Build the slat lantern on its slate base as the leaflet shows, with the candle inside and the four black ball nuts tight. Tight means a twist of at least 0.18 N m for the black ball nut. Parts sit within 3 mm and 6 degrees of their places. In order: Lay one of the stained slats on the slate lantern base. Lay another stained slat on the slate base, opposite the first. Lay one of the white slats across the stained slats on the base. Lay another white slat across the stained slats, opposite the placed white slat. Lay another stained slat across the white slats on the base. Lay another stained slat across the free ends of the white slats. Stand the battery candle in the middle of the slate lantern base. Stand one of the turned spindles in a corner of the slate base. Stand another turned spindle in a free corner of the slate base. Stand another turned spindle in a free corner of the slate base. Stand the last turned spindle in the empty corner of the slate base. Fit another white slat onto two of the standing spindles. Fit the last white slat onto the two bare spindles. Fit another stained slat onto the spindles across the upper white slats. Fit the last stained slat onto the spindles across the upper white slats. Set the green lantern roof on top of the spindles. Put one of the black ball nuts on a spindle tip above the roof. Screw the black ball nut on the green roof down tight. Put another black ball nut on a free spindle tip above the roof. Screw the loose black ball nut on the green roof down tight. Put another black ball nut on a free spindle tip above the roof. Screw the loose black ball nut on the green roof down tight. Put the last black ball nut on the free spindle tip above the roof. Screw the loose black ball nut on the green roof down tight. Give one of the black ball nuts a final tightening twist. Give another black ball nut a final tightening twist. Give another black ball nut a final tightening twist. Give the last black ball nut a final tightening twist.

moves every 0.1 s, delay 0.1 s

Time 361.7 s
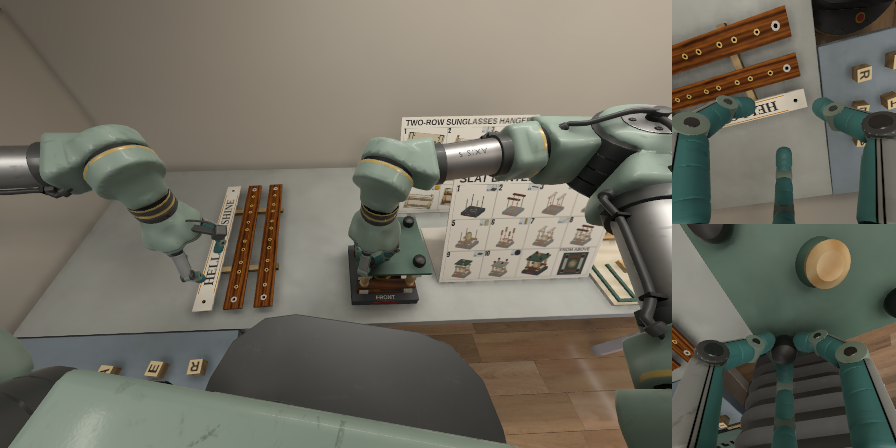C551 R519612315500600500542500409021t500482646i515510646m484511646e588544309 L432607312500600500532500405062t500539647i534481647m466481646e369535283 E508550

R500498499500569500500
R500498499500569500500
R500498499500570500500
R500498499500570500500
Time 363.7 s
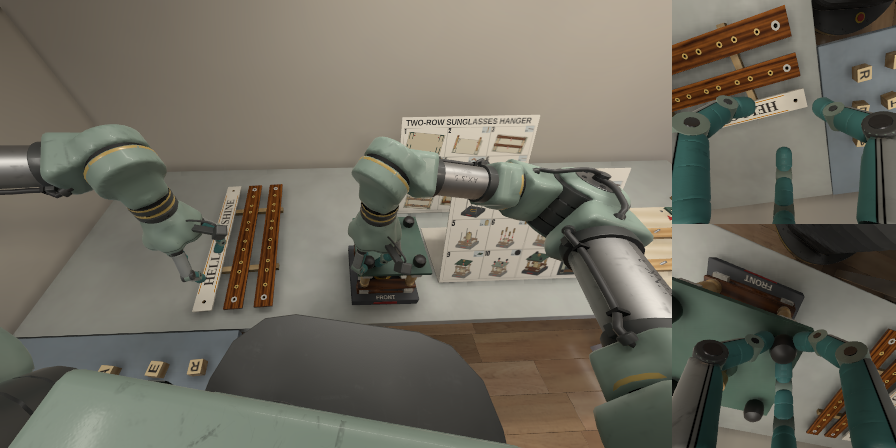C551 R518612315500600500400500503023t500480647i516510646m483509646e587563308 L432607312500600500532500405062t500539647i534481647m466481646e370535283 E508550

R501498499500434500500t500497500i503501500m498502500
R501498498500430500500t500496500i504501500m497503500
R501499498500429500500t500496500i505502500m496503500
R501499498500429500500
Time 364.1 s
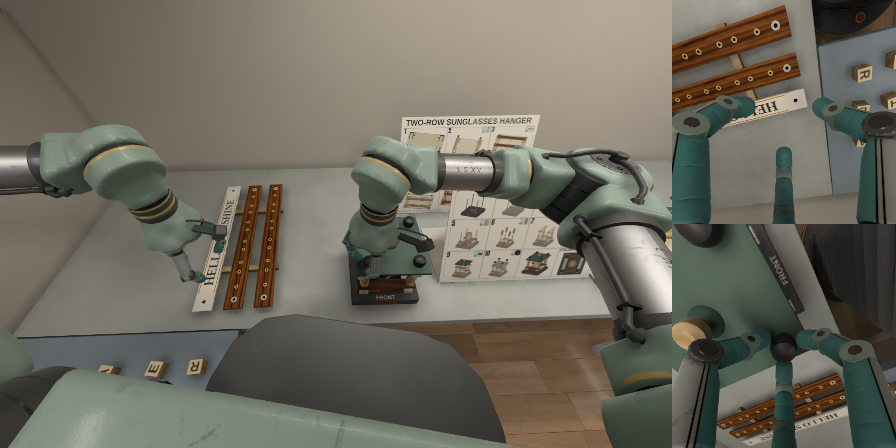C551 R518612315500600500422500438029t500476647i519511647m481512646e588557309 L432607312500600500532500405062t500539647i534481647m466481646e370535283 E508550

R501499498500429500500m497501500
R501498499500429500500
R501498499499429500500
R501498499499429500500
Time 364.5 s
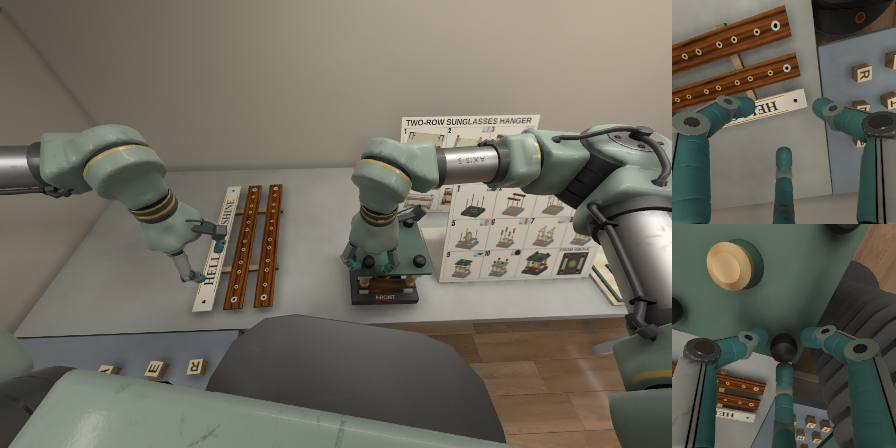C551 R519612315501600500506500400035t500474647i523513647m478513646e588546309 L432607312500600500532500405062t500539647i534481647m466481646e370535283 E508550

R501499498500429500500
R501499498500429501500
R501499498500429501500
R501499499500429500500
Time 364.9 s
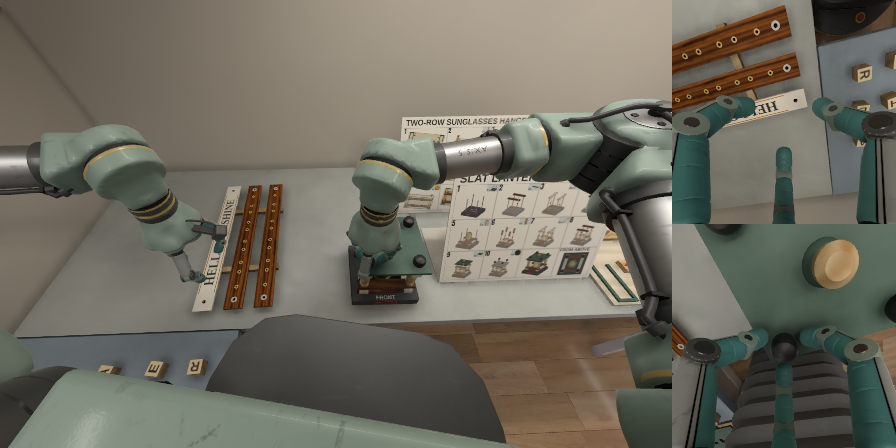C551 R519612315500600500580500440036t500474647i523513647m477513646e587539309 L432607312500600500532500405062t500539647i534481647m466481646e370535283 E508550

R501499499500429500500
R500498499500429500500
R500498499500429500500
R501499499500428500500
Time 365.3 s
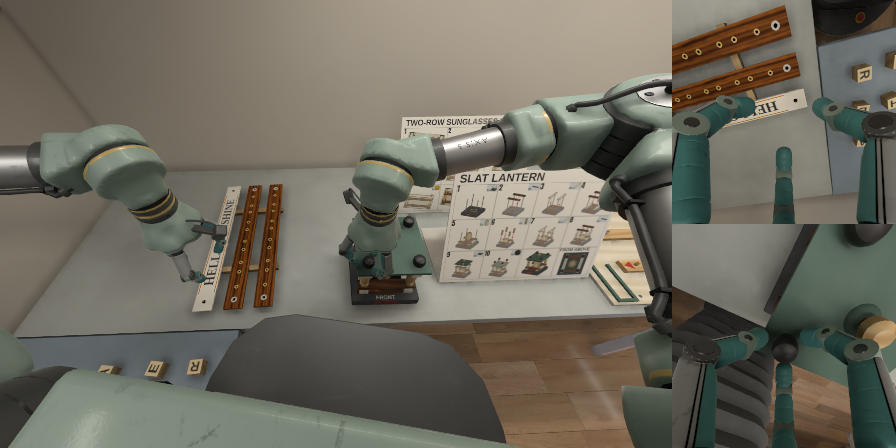C551 R518612315500600500598500521036t500474647i523513647m477513646e585533308 L432607312500600500532500405062t500539647i534481647m466481646e370535283 E508550

R501499499500428500500
R501499499499429500500
R501498499500429500500
R501499499500429500500
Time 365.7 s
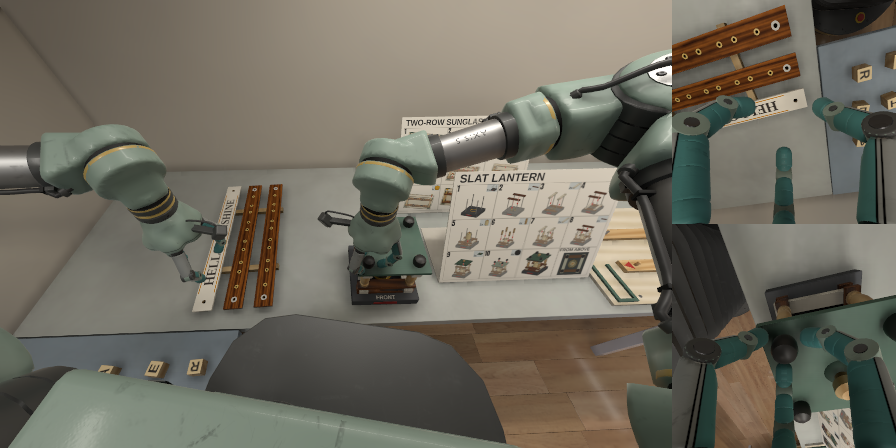C551 R518612315500600500557500582036t500474647i523513647m477513646e584529308 L432607312500600500532500405062t500539647i534481647m466481646e370535283 E508550

R501499499500428500500
R501499498499430500500
R501498499500436500500
R501498499500447500500
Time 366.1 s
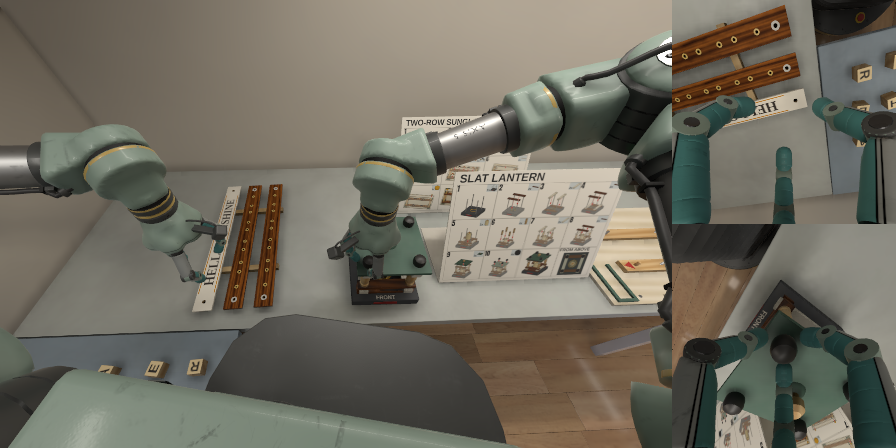C551 R518612315500600500467500594036t500474647i523513647m477513646e582524307 L432607312500600500532500405062t500539647i534481647m466481646e370535283 E508550

R501499499500465500500
hold
hold
hold
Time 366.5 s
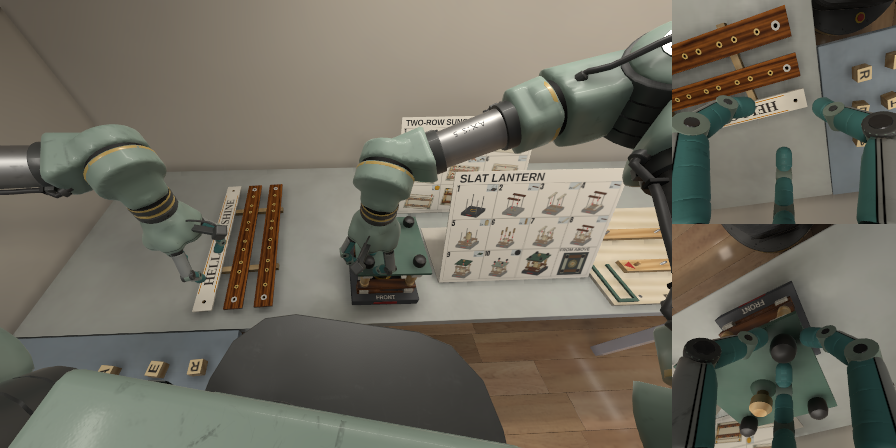C551 R519612315500600500440500580036t500474647i523513647m477513646e581522307 L432607312500600500532500405062t500539647i534481647m466481646e370535283 E508550

hold
Rt500509500i493496500m507496500
R501499498500501500500t500503499i497498499m503498499
Rt500509496i488493495m511493495
R501499498500503500500t500501500i495497500m504498500
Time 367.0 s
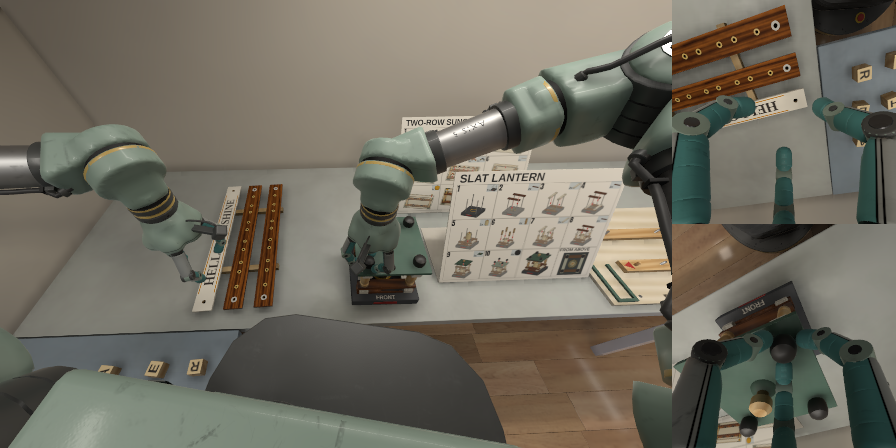C551 R519612315500600500441500581025t500479646i518510646m482510646e581523307 L432607312500600500532500405062t500539647i534481647m466481646e370535283 E508550

R501499499500511500500t500498501i498499501m498501501
R501498499500522500500t500504499i495497498m506496498
R501499499500539500500t500512494i485492491m515491491
R501499499501554500500t500510495i487493492m513492493
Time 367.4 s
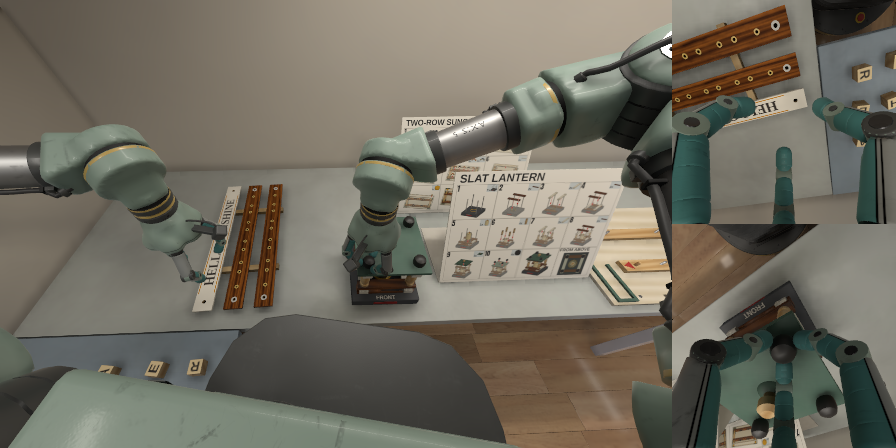C551 R519612315501600500461501592022t500481645i516508646m483510646e582524307 L432607312500600500532500405062t500539647i534481647m466481646e370535283 E508550

R501499499501564500500t500510495i486493491m514492492e508514502
R501498498501568500500t500511495i483493491m516490491
R501498498500569501500t500513494i481491489m518489489
R501498498500569500500t500515493i478490487m520487488
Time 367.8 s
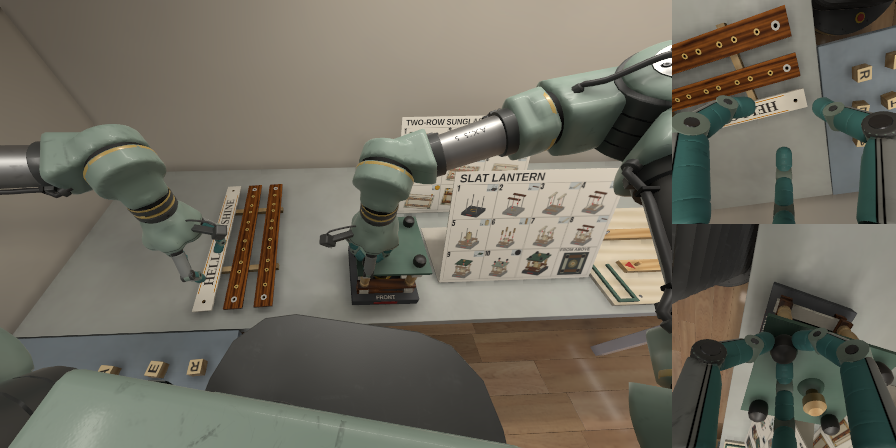C551 R519612315500600500537500593021t500482645i516508645m484510645e584528308 L432606312500600500532500405062t500539647i534481647m466481646e370535283 E508550

R501498498500569500500t500516492i477489486m521487486
R501498498501569500500i477490486
R501498498501569500500t500515492
R501498498501569500500
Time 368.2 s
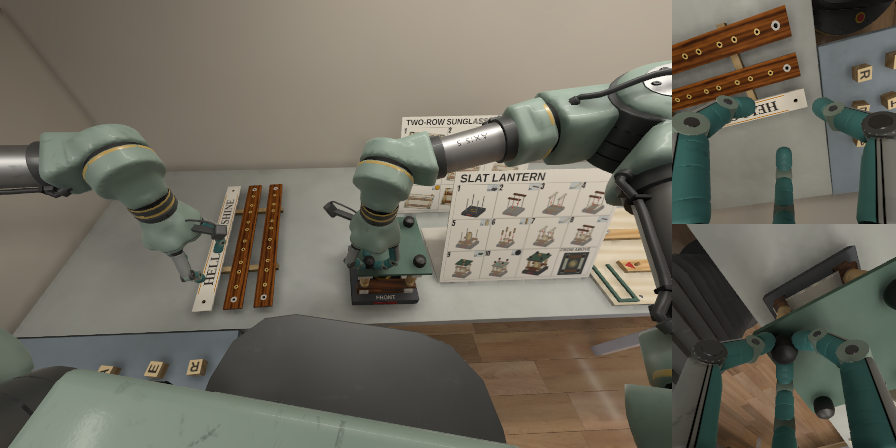C551 R519612315500600500594500535020t500482645i516508645m484510645e586533308 L432606312500600500532500405062t500539647i534481647m466481646e370535283 E508550

R501498498500569500500
R501498498500570500500
R500498498500570500500
R500498498500569500500
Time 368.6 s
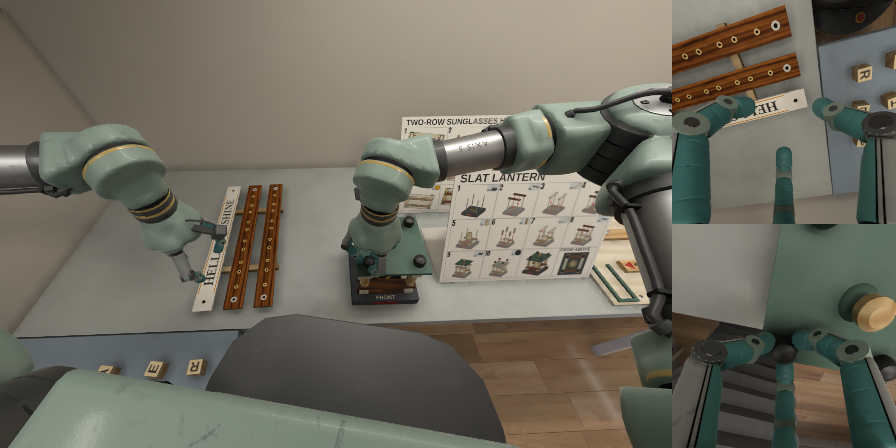C551 R519612315500600500589500454020t500482645i516508645m484510645e587539308 L432606312500600500532500405062t500539647i534481647m466481646e369535283 E508550

R500498498500569500500
R500498498500569500500
R500498498500569500500
R500498498500569500500
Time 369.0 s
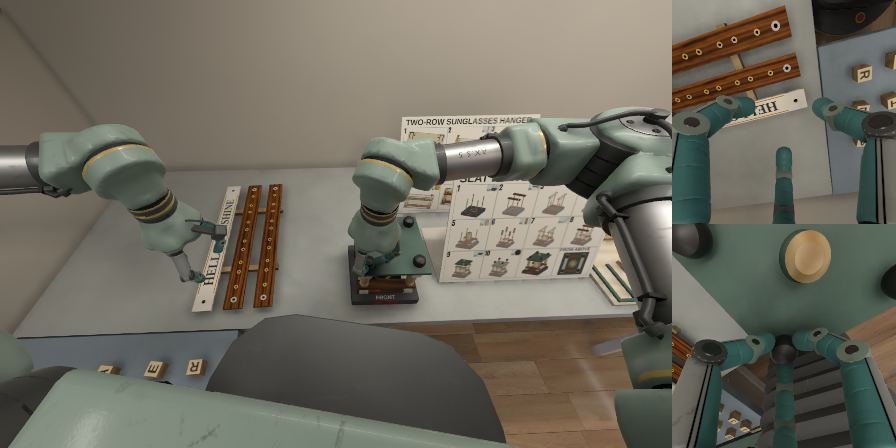C551 R518612315500600500526500403020t500482645i516508645m484510645e588545309 L432606312500600500532500405062t500539647i534481647m466481646e369535283 E508550

R500498498500569500500
R500498498500569500500i476491486m520487487
R500498498500569500500
R500498498500568500500e499525499
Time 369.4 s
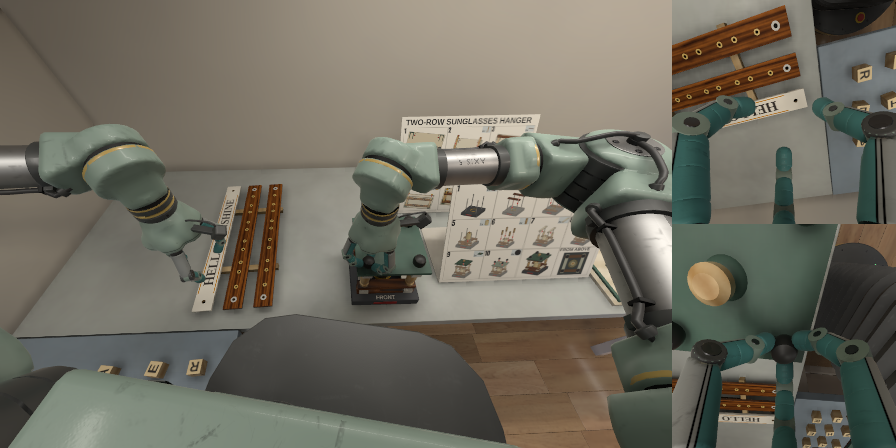C551 R519612315500600500446500416020t500482645i516508645m484510645e589552309 L432606312500600500532500405062t500539647i534481647m466481646e369535283 E508550

R500498498500561500500
R500498498500553500500
R499498498500542500500
R499498499500534500500
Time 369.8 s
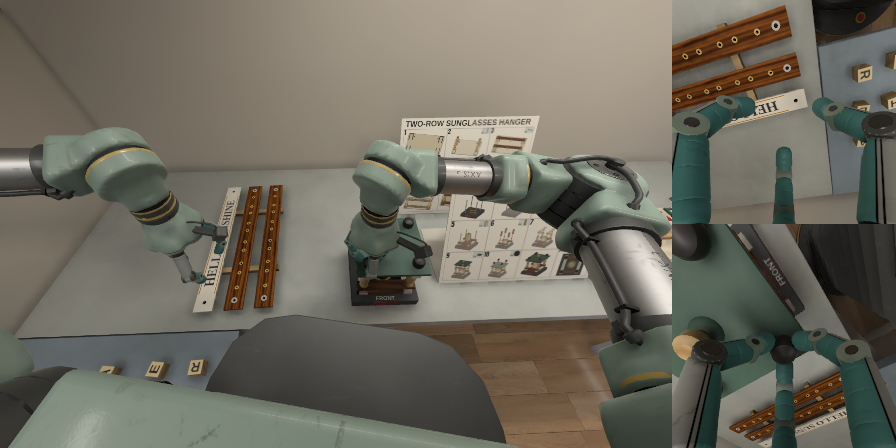C551 R519613315500600500405500468020t500482645i516508645m484510645e588560308 L432608312500600500532500405062t500539647i534481647m466481646e369536283 E508550

R500498499500528500500
R500498498501526500500i476493486
R500498498501526500500
R500498498500525500500
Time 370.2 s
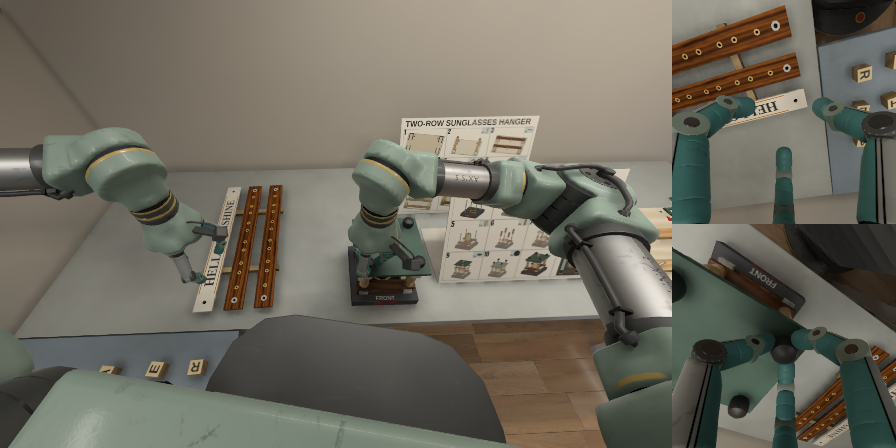C551 R519613315500600500400500500020t500482645i516506645m485512645e588563308 L432607312500600500532500405062t500539647i534481647m466481646e369536283 E508550

R500498499500518500500i475495487m519484487
hold
Ri475497487m517481487
hold
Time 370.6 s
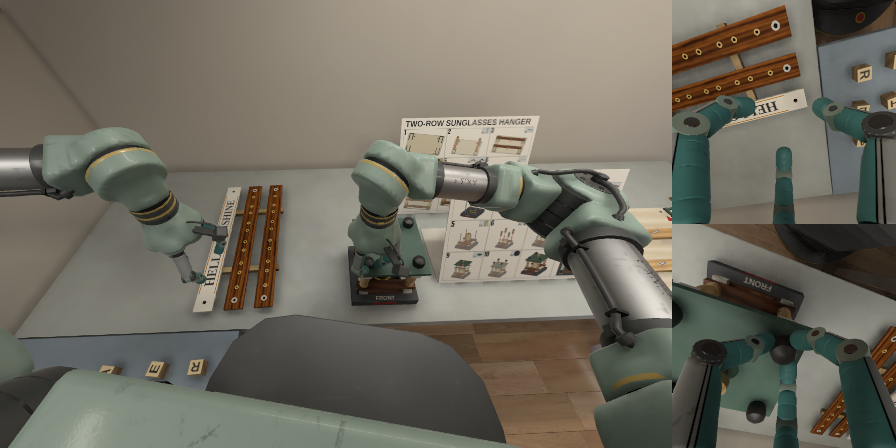C551 R518613315500600500401500516020t500482645i516506645m486513645e587565308 L432607312500600500532500405062t500539647i534481647m466481646e369536283 E508550

hold
R500498499500496500500t500508496i488497494m510491494
R500498499500488500500t500501500i500499500m501500500
R501498498500468500500t500499500i502500500m499501500
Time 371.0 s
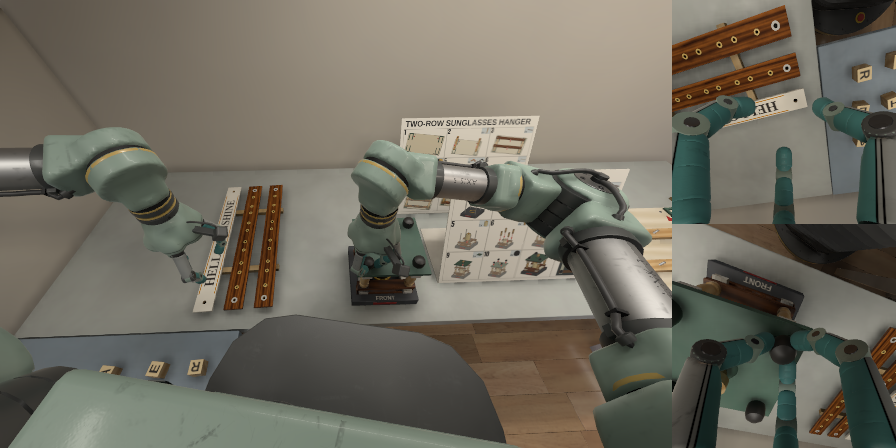C551 R518613315500600500401500511021t500481645i516507645m485513645e587564308 L432607312500600500532500405062t500539647i534481647m466481646e369536283 E508550

R501498498500448500500t500498500i502501500m498502500
R501499499500434500500t500498500i502501500m498502500
R501499499500429500500
R501499499500428500500t500499499
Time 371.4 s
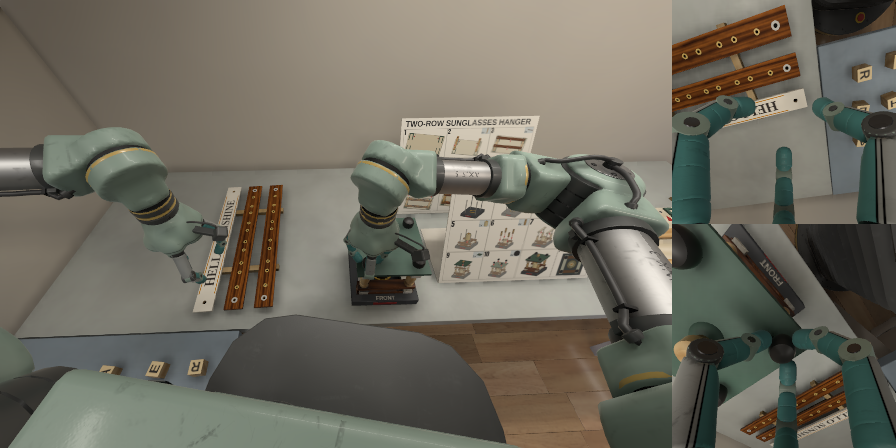C551 R518613315501600500417501445027t500478646i519508645m483515645e588557309 L432607312500600500532500405062t500539647i534481647m466481646e370536283 E508550

R501498498500428500500t500500499
R501498498499428500500
R501499498499429500500t500501500
R501499499499435501500i502501500
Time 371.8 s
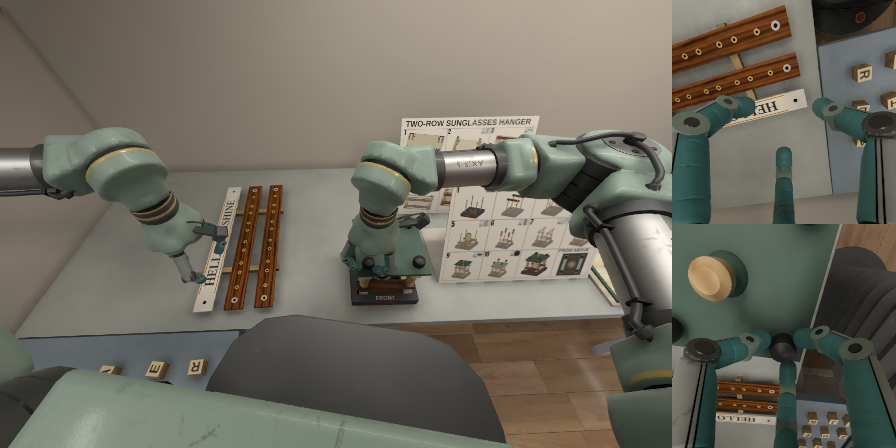C551 R518613314501600500488500401028t500477645i519508645m483515645e588548309 L432607312500600500532500405062t500539647i534481647m466481646e370536283 E508550

R501499499500445501500
R501499499500465501500
R501498499500483500500
R501499498500495500500
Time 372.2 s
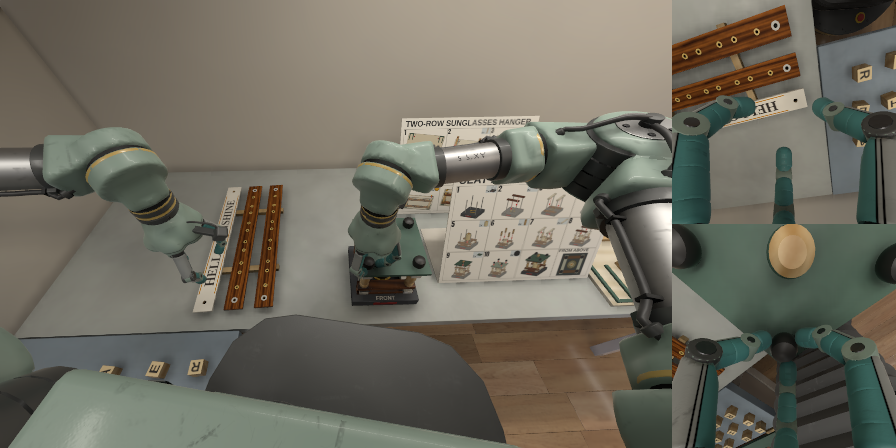C551 R518613314500600500538500407029t500478645i521509645m483515645e588544309 L432607312500600500532500405062t500539647i534481647m466481646e370536283 E508550

hold
hold
Rt500496501i498502501m499495501
Ri493499501m500495501
Ri497501501
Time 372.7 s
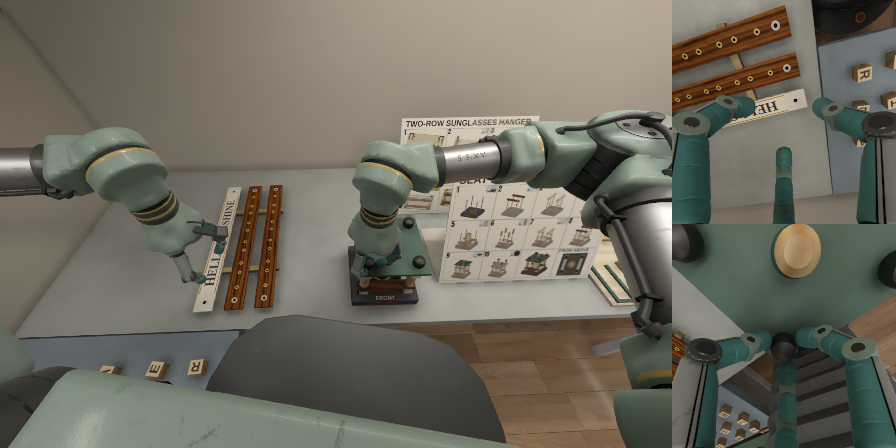C551 R518613314500600500539500408029t500476645i520510646m482513646e588544309 L432607312500600500532500405062t500539647i534481647m466481646e370536283 E508550

Rt500498501i496499500m503497500
Ri501501500m504498500
Rm504498500
Rt500503499i496498498m503498498
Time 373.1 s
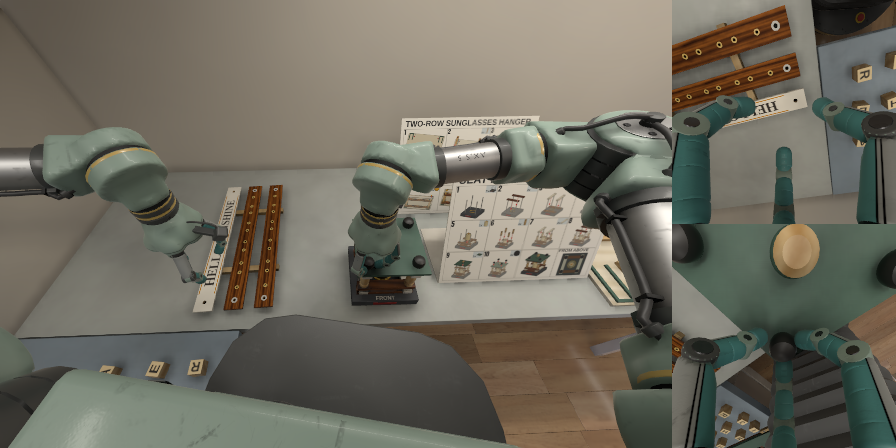C551 R518613314500600500539500408028t500473647i518510647m484509647e588544309 L432607312500600500532500405062t500539647i534481647m466481646e369536283 E508550

Rt500509497i487493494m510494494
Rt500516493i479488488m518489488
Rt500518492i475486484m522487485
R500498500501501500500
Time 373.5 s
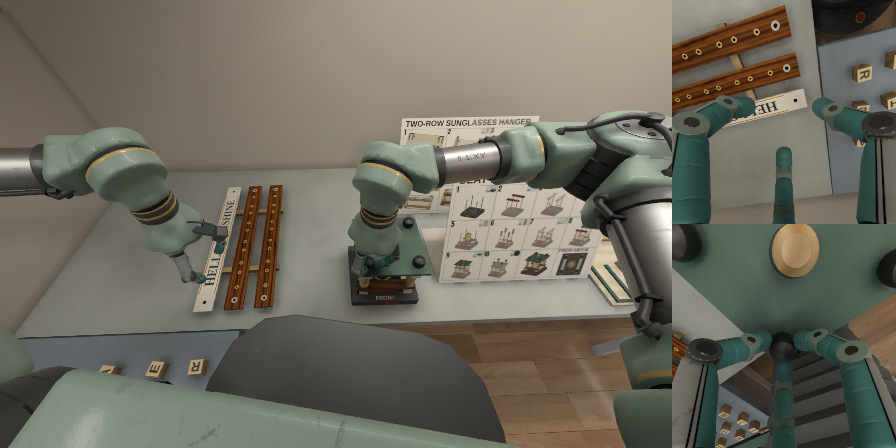C551 R519613314500600500539500408021t500479645i516509646m486508645e588544309 L432607312500600500532500405062t500539647i534481647m466481646e369536283 E508550

R500498500501509500500t500515493
R500498500500518500500
R501498500500524500500
R501498500500526500500
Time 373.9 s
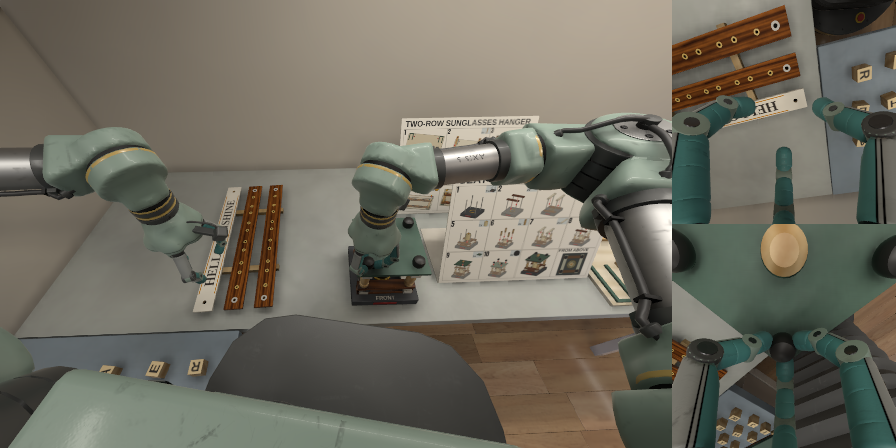C551 R518613314500600500523500403020t500479645i517507646m487510645e588546309 L432607312500600500532500405062t500539647i534481647m466481646e369536283 E508550

R501498500500527500500i475489485m520485486
R501497499500528500500e500513500
R501498499501528500500i473492484m518482486
R501498499501527500500
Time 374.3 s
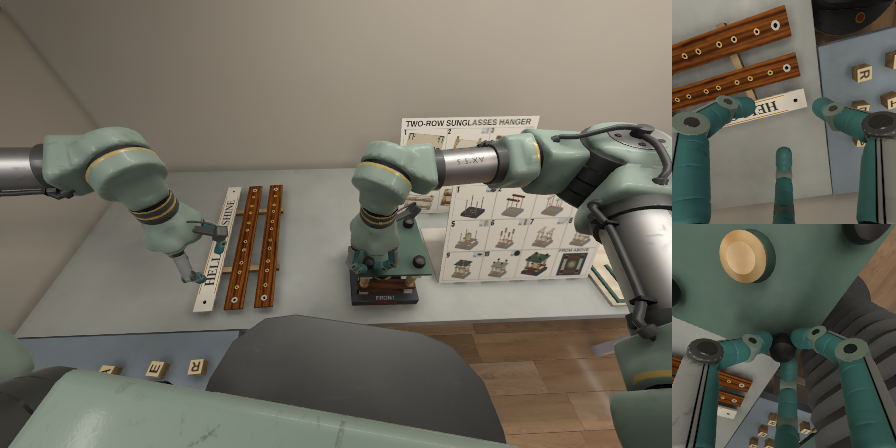C551 R519613314500600500496500400020t500479645i517505645m489512645e588548309 L432607312500600500532500405062t500539647i534481647m466481646e370535283 E508550

R500497499501522500500i473495485m516479486
R500497500500516500500
R500498500500511500500i474497486m515477486
R500498500500510500500m514476485
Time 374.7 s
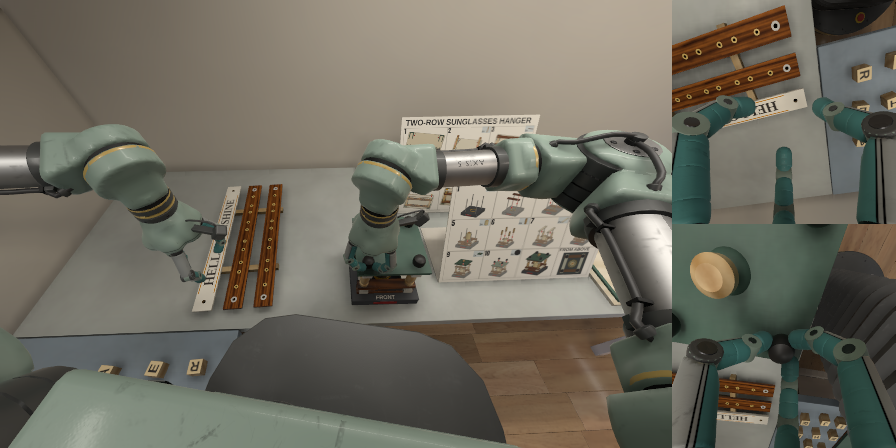C551 R519612314500600500471500404020t500479645i516504645m490513645e588551309 L432607312500600500532500405062t500539647i534481647m466481646e369535283 E508550

R500498500500510500500i473498486m514475485
R500498500500510500500
R500498500500510500500i473499486m513474486
R500498500501510501500
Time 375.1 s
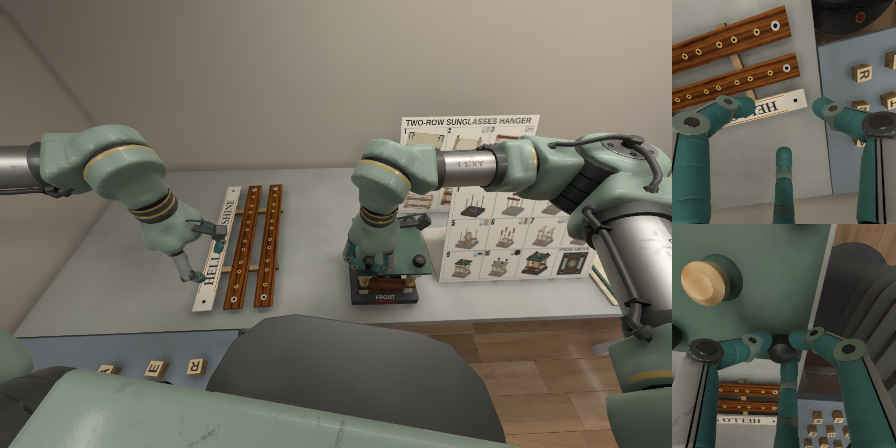C551 R518612314501600500462500408020t500479645i516505645m489513645e588551309 L432607312500600500532500405062t500539647i534481647m466481646e369535283 E508550

R500498500501510501500
R501499499500500500500i474499486m514474484
Rt500517492i485489490m514476485
Rt500518491i504489501m514478485
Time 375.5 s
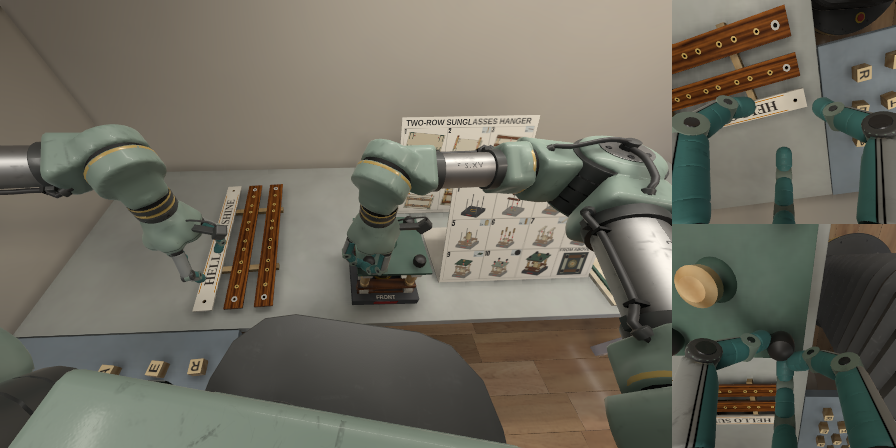C551 R518612314500600500458500409017t500477645i495512637m487507645e588552309 L432607312500600500532500405062t500539647i534481647m466481646e370535283 E508550

Rt500519490i509490504
Rt500520490i509488505m522486485
Ri506486502m516499494
Rt500508497i502493500m503502500
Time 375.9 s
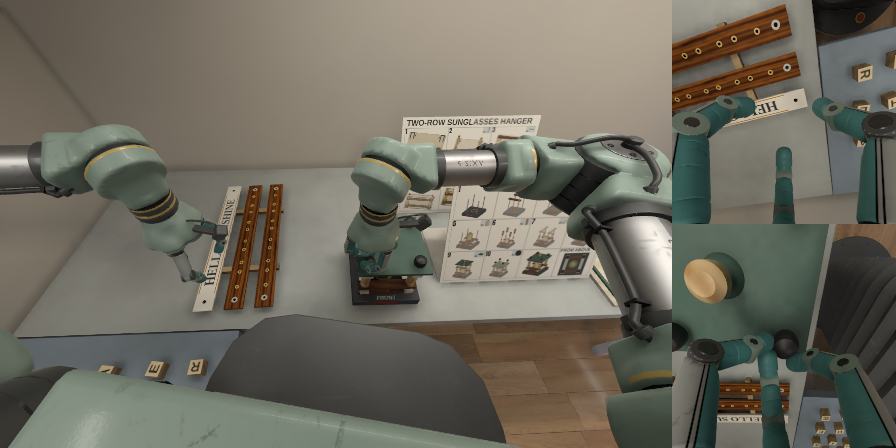C551 R518612315500600500458500409016t500481644i496514639m492488637e589551309 L433607312500600500532500405062t500539647i534481647m466481646e370535283 E508550

R504501495t500498501i500499498m495504503
R504492495t500497501i501500499m494505503
R503478496t500496500i503500499m493506503
R502471510499503500500t500495500i505501501m494506503
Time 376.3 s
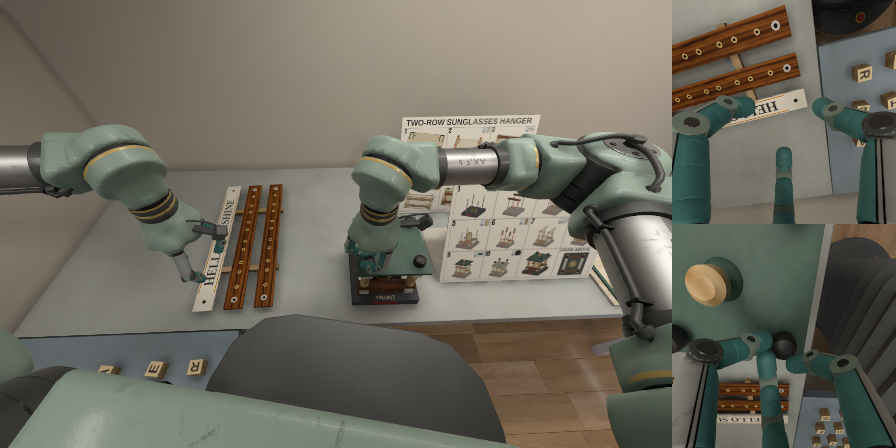C551 R519609314500600500458500409019t500478645i496514638m486490639e588550309 L432607312500600500532500405062t500539647i534481647m466481646e370535283 E508550

R501473531500509500500t500492501i516504504m490512504
R500483550500514500500t500494501i521503507m491515505
R501492561500517500500t500497501i520502507m491515505
R502498557500516500500i515499505m495513504
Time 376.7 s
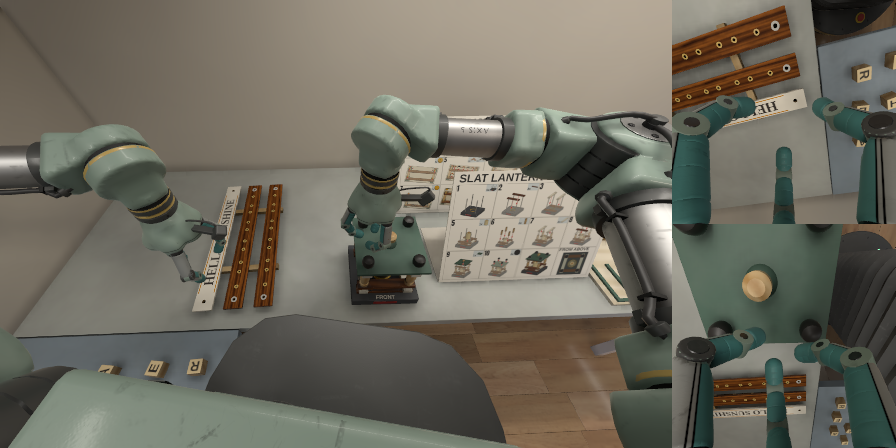C551 R519602329500600499446499416033t500471646i515516644m477505644e586544310 L432607312500600500532500405062t500539647i534481647m466481646e370535283 E508550

R502501545501513500500t500500501i510499503
R502501528501508500500m499506501
hold
Ri502500500
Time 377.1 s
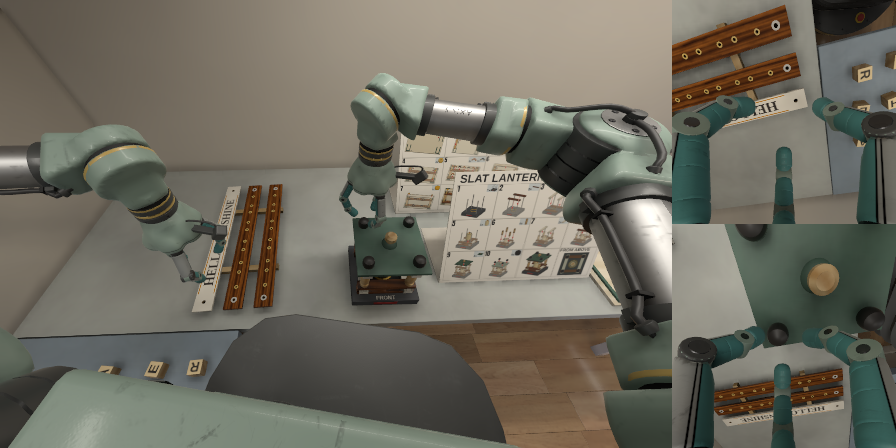C551 R519603341500600499436499423041t500471647i524515647m475514646e582544311 L432607312500600500532500405062t500539647i534481647m466481646e370535283 E508550

hold
hold
R501500499t500501500i500499500
R499507501t500502499i498498499m502499499
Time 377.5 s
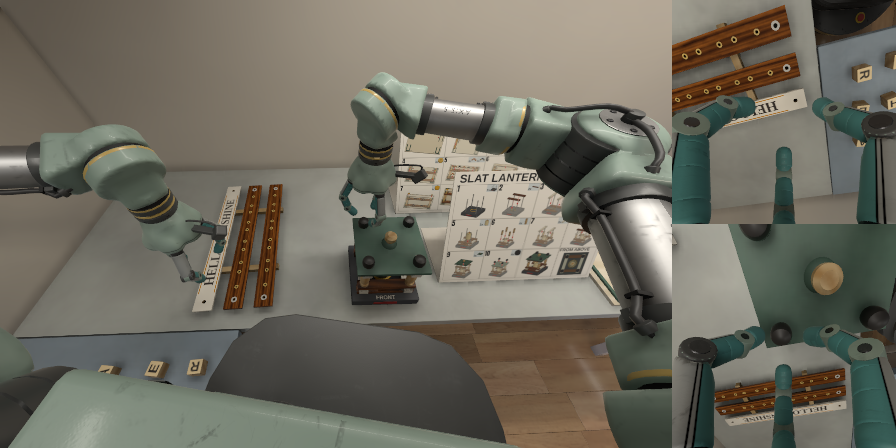C551 R519603341500600499436500423042t500471647i525515646m475514646e582544311 L432607312500600500532500405062t500539647i534481647m466481646e370535283 E508550

R498514501501500501500t500509497i489494496m511494496
R498519501t500502499i498499499m502499499
R500519500t500508497i490494496m510495496
R501515499t500497502i504502503m497502503
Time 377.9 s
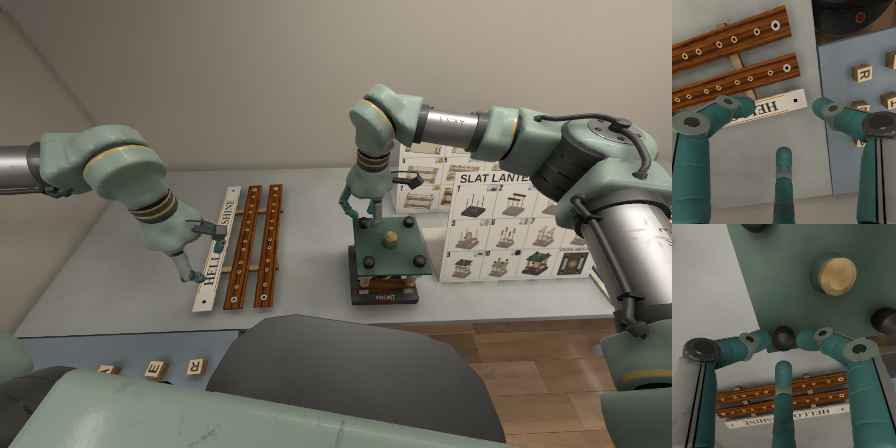C551 R518609342500600500436500423029t500477645i519511644m480511644e582548311 L432607312500600500532500405062t500539647i534481647m466481646e370535283 E508550

R501511498t500503500i496498500m504498500
Rt500496502i505503503m495503503
hold
hold
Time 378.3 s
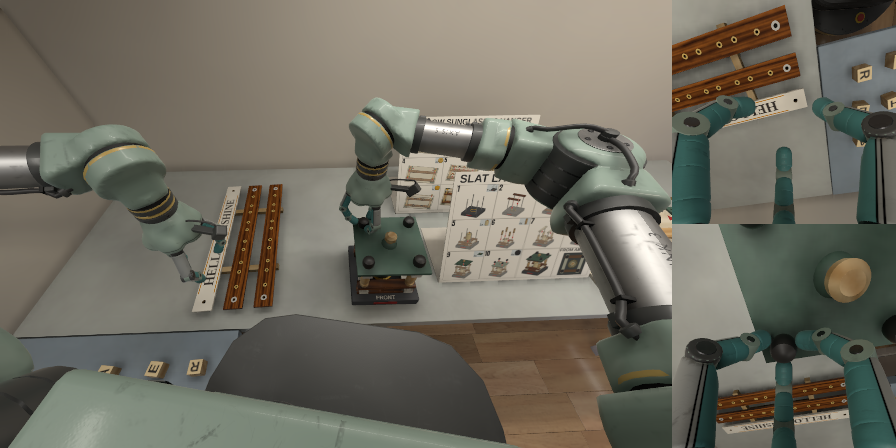C551 R518612342500600500436500423031t500476646i520512646m479512646e582550311 L432607312500600500532500405062t500539647i534481647m466481646e370535283 E508550

R501499499
hold
Rt500503500i496498500m503498500
Rt500504500m504498500
Ri496497500
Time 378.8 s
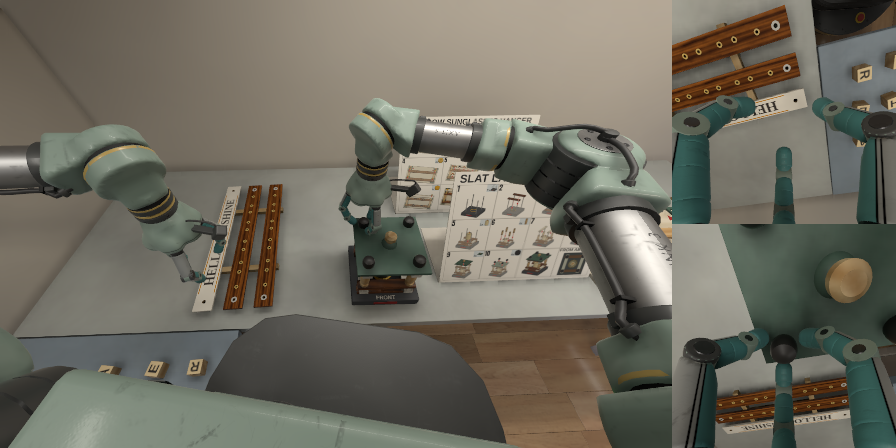C551 R518612342500600500436500423030t500477646i520511647m480512646e582551311 L432607312500600500532500405062t500539647i534481647m466481646e370535283 E508550

Rt500504500i496497500m504498500
Rt500504500i496497500m504498500
Ri495497500m504498500
Rt500502499i495497498m504498498
Rt500510496i486492492m514492493
Rt500517491i477487485m522487486
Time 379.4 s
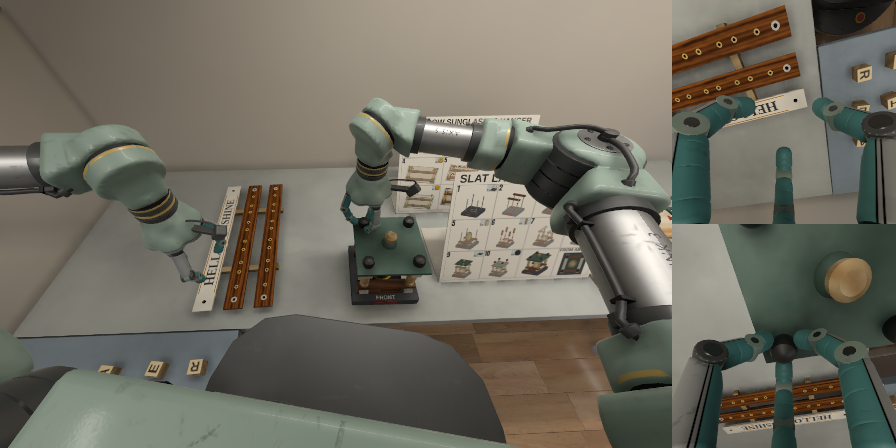C551 R518612342500600500436500423023t500480646i516509647m482510647e582551311 L432607312500600500532500405062t500539647i534481647m466481646e370535283 E508550

Rt500519490i475486483m525486484
R501498499500501500500
R501498499500506500500
R501498499500511500500
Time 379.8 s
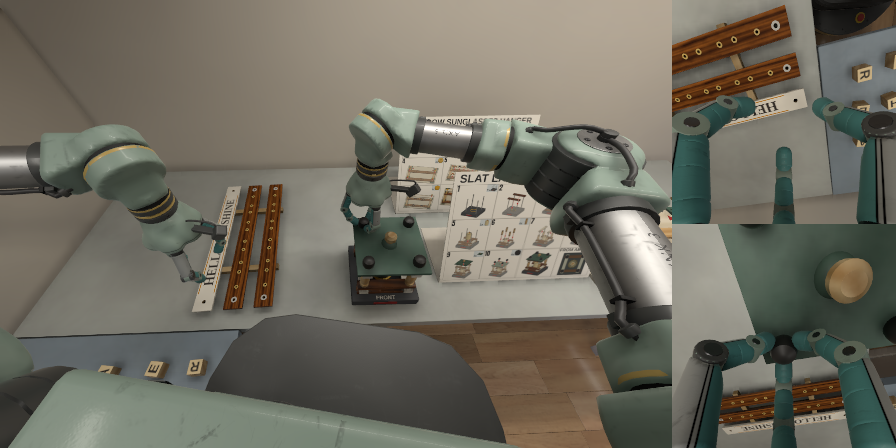C551 R518612342500600500436500423020t500482645i516508646m484509646e582551311 L432607312500600500532500405062t500539647i534481647m466481646e370535283 E508550

R501498499500515500500
R501498499500516500500
R501498498500516500500i474489483m522485485
R501498498501515500500
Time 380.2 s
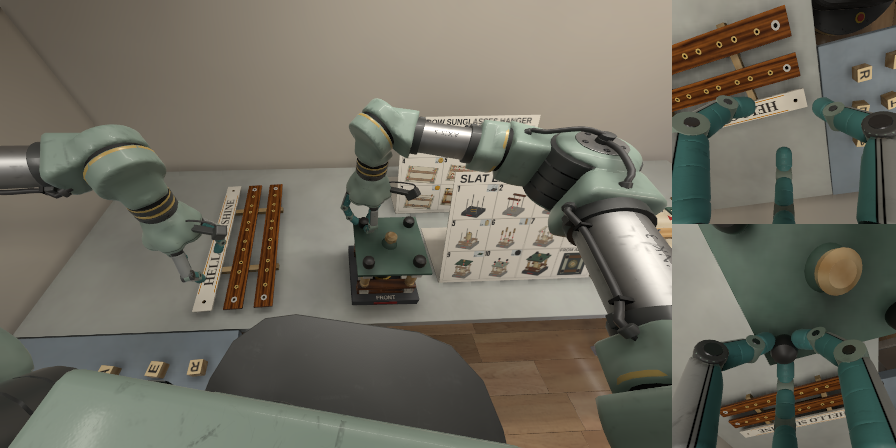C551 R518612342500600500424500435020t500482645i517506646m486511646e582552311 L432607312500600500532500405062t500539647i534481647m466481646e370535283 E508550

R501498498501511500500i472491483m520483485
R501497499500508500500
R501497499500506500500i472493484m520481485
R501497499500505500500
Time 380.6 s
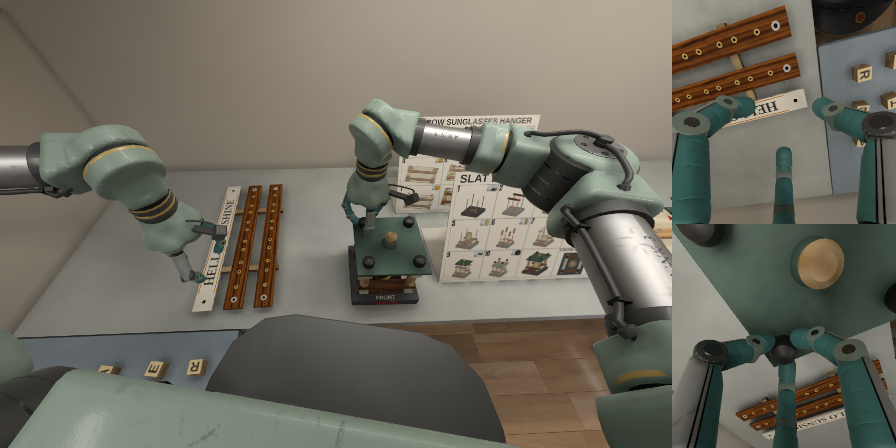C551 R518612342500600500416500445020t500482645i517506646m486512646e582553311 L432607312500600500532500405062t500539647i534481647m466481646e370535283 E508550

R501497499500505500500m519480485
R501497499500505500500
R501497499500505500500i472494484m518479485
R501497499501505500500
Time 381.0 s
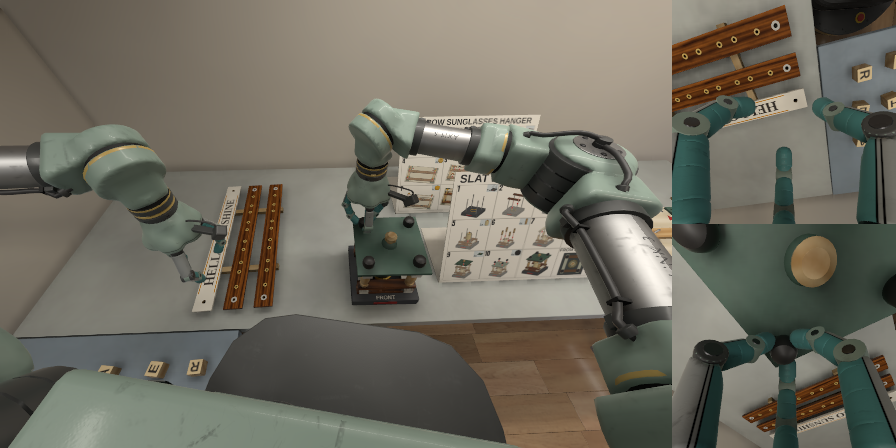C551 R518612342500600500413500450020t500482645i517505646m486512646e582553311 L432607312500600500532500405062t500539647i534481647m466481646e370535283 E508550

R501497499500505500500i471495484m518477485
R501497499500505500500
R501497499500505500500
R501497499500506500500i471496484m517476484
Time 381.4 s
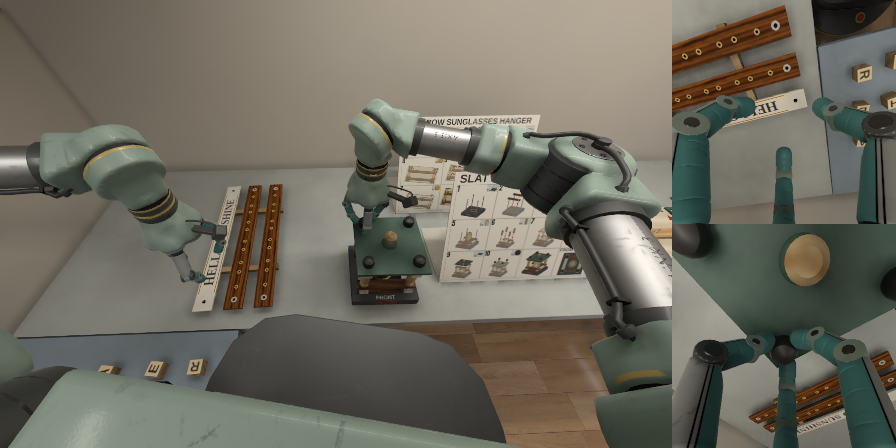C551 R518612342500600500411500455020t500482646i516506646m486512646e582553311 L432607312500600500532500405062t500539647i534481647m466481646e370535283 E508550

R501499499500500500500
hold
Rt501518491i471496484m516475484
hold
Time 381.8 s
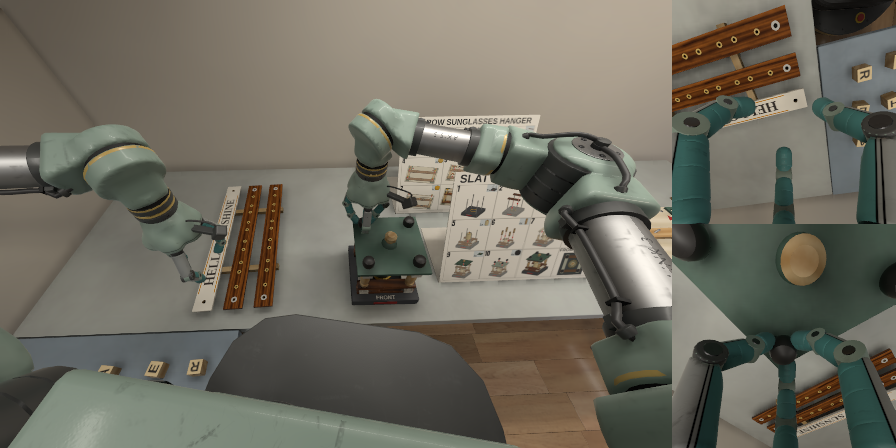C551 R518612342500600500411500455020t500482646i515507646m486512646e582553311 L432607312500600500532500405062t500539647i534481647m466481646e370535283 E508550

hold
R501498499t501517491i474492484m518477484
Rt500508496i487496494m510491494
R501495499t500499500i500499500m501500500
R501482499t500498500i501501500m499501500
R505468499500500500500t500497500i502502500m497501500
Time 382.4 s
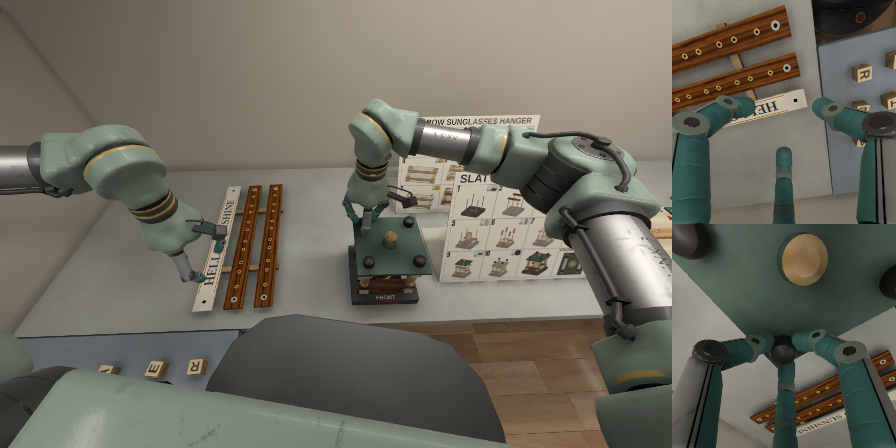C551 R518612342500600500411500455023t500480646i516509647m484513647e582552311 L432607312500600500532500405062t500539647i534481647m466481646e370535283 E508550

R522461499500495500500t500497500i502502499m497501499
R543465499500490500500t500492500i509505500m492503500
R562476500500486500500m493502500
R568488500500485500500t500495501m494501501
